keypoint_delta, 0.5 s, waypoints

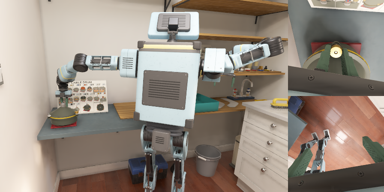R 598 242 1314, 0 100 0, 95 0 -31, 110. L -620 449 1363, -1 100 -1, 99 1 12, 23. Base. Camera 1359, 1 25 97, 100 -3 0

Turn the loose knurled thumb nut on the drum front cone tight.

R500500500 L501500502486500479514501517 B500500500
